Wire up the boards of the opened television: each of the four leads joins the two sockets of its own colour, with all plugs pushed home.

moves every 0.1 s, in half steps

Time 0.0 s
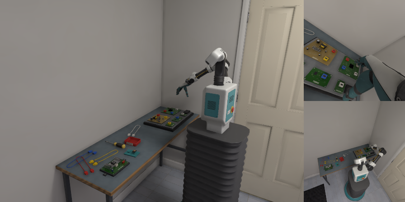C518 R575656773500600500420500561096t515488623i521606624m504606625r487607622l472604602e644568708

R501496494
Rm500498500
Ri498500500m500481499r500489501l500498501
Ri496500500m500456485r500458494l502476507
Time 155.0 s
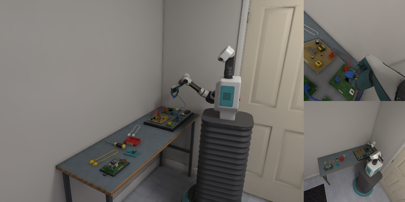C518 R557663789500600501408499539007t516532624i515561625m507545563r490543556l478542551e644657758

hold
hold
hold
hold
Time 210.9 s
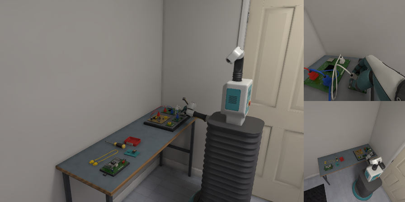C518 R578701782446570547555487583007t514531624i515561625m507545563r490543556l478542551e651685688

R513500501498498525500t503512497i502488496
R510502500499498521500t503514496i502486495
R506500499498500511500t502516495i502484494
R504498499495500497500t502518494i503483494
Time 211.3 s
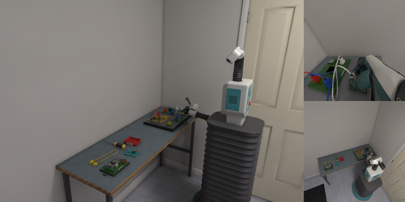C518 R580701783436563545555496583007t515531624i516560625m507545563r490543556l478542551e656686688

R502496500486500483500i503482493
R500494500480498474500
R500494500477498470500t500512497i502487496
R500496500478498468500t499507498i501492498
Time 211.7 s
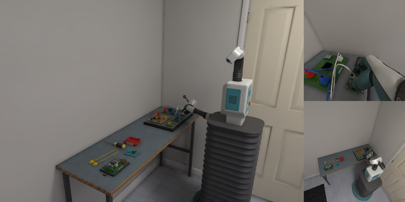C518 R581701783448578535554498584007t516531624i516561625m507545563r490543556l478542551e651684691

R500496500478500468500t499508498i501491498
R498496500478500468500t500511497i502489497
R494494501481500470500t499508498i501491497
R494494501481500470500
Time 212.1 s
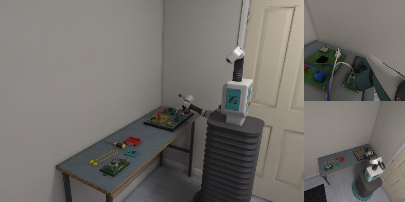C518 R581702783467591523553498585007t515531624i515561625m507545563r490543556l478542551e642680696

R494494501480500468500
R495494503480500468500t500508498
R492496502481502470500
R494496501481502470500
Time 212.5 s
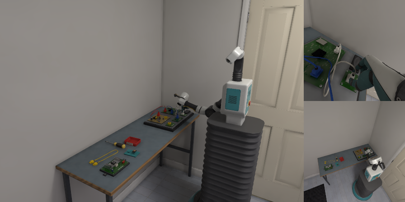C518 R580702783488599509553499585008t514530625i516561625m507545563r490543556l478542551e631673702

R494496501480500468500
R496496501484500475500
R498496498493500487500
hold
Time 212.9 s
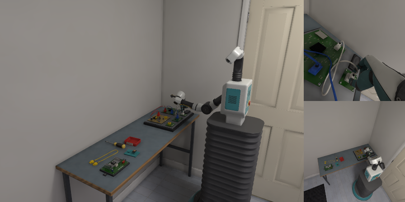C518 R580702783502600500553498585008t514530625i516560625m507545563r490543556l478542551e623666706

R502498498
hold
hold
hold
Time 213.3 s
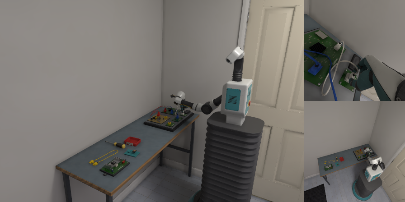C518 R580702784502600501553498585008t514530625i516560625m507545563r490543556l478542551e623666706

hold
hold
hold
hold
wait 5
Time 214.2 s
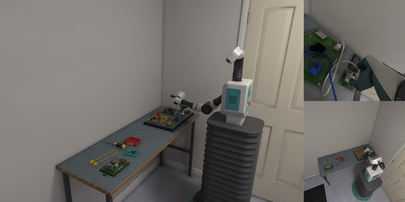C518 R580702784502600501553498585008t514530625i516560625m507545563r490543556l478542551e623666706

R501498496503500503500
R503498493508500506500t501513496i502488496l500500501
R503502493t502518494i503484494
R501502496t502520493i503481493
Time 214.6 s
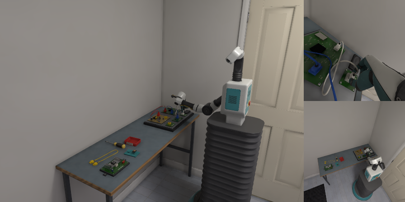C518 R580702783499600504553497585007t514531624i516560625m507545563r490543556l478542551e625668704

R500504498t503523492i504477491
R500510498t504526490i505474488l501500499
R500526498t504530488i506470486
R497540497t505533485i507467483
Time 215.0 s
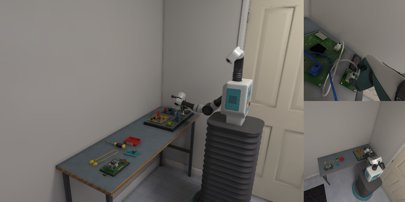C518 R580703784499600505553496585006t514532624i516560625m507545563r490543556l478542551e625668704

R499540494t505537482i507465481
hold
hold
hold
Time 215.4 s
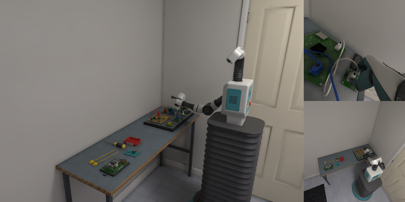C518 R580705783498600506553496584005t514533624i516560625m507545563r490543556l478542551e624667704

R500514498500500498500
R500500498502500500500
R500498500
hold
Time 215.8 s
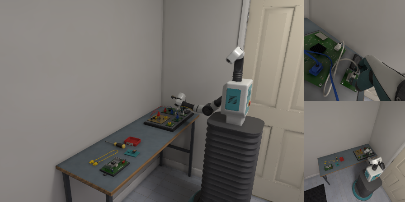C518 R580704784499600506554495584005t514532624i516560625m507545563r490543556l478542551e625668704

R500500498
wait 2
R500498500t502519493i503481492
R500496500t500501500i500499500
Rt500498500i500502500
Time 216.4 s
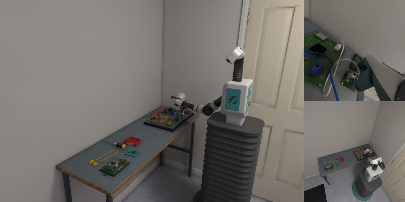C518 R580704784499600506553495584007t514531624i515561625m507545563r490543556l478542551e625668704

R500492500t500496500i500504500
R500470500493500497500i500504500
R500450502487498495500
R500456500488498494500t501499500i500501500m500499503r500498502l500499502
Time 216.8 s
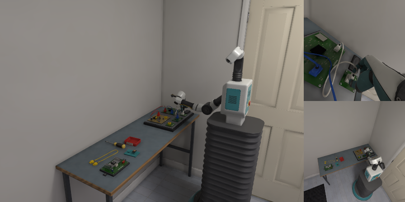C518 R580699784500600502553498585013t514528624i515565625m507545563r490543556l478542551e623666706

R502482498m500499507r500498504l500499503
Rm500498507r500498507l501498506
Ri500501500m499500504l500499504
Rm499500502
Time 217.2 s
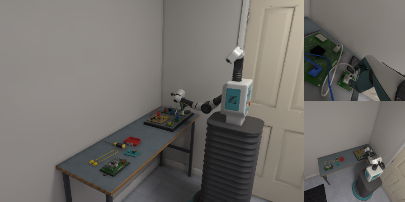C518 R580697784502600500553499585012t515527624i516566625m507543570r490541561l479540555e622664707

Rm500500502r500500502l500500502
Rt501504500i500496500m500500504r500499503l501499503
R502498502
Rt500503500i500495500
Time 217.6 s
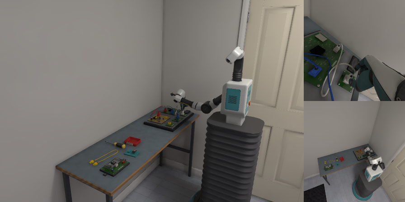C518 R580698785502600500553499585008t515531624i516563625m506543574r490540566l479539559e622664707

Rt500503500i500495500
Ri500495500
Rt500503501i500495500
Rt500503501
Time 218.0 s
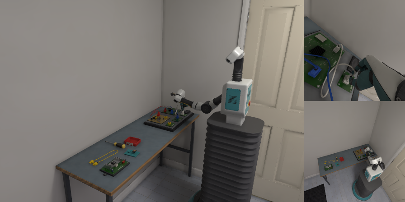C518 R580698785502600500553499585002t515533624i516558626m506543574r490540566l479538559e623664707

Rt499504500i500498500
Rt500503499i501496499
Rt501510497i502490497m500500498r500501498l500501499
Rt500503499i500496499m500501500r500501500l500501500
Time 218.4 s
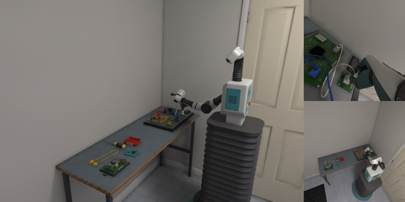C518 R580698785502600500553499585000t515537624i517554625m506543573r490540565l479539559e623664707

Rt501506498i501494498m500500498r500500498l500501499
R502500498t500506498m500500498r500500498l500500498
R501506496m500500497r500500497
R501510494m500500497r500500497l500500498
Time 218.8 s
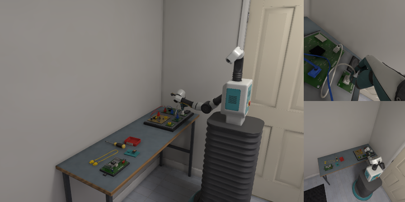C518 R580698785501600500553499585000t515538624i517554625m506544571r490540563l478539557e623664707

R502514489m500500497r500501498l500501498
R501514487t501507498i501493497m500500497r500501498
Rt501508498i501492497m500500497r500501498l501501498
Rt501509498i501490497r500501498l501501498
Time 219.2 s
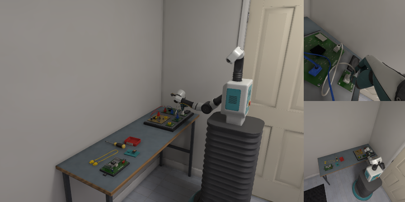C518 R580698784501600501553499585000t515539623i517555625m506544567r490541560l479541555e623665706

Rt501510497i502489496r500501498
Ri502488495m500501499l500500499
R503514495t501511496i502487495m500501498r499500498l500500499
R503520493t501510497i502488496m500501498r499501498l500500498
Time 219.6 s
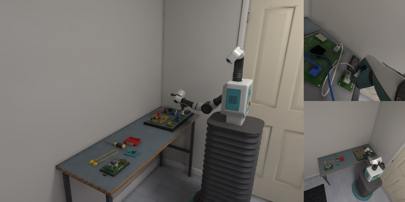C518 R580698784501600501553499585000t515540623i516555625m506545565r490542558l479541553e623665706

R503528493m500500498
R503534493m500500498r500501498l500501499
R505538493t501508497l500501499
R503534493t501507498i500491497
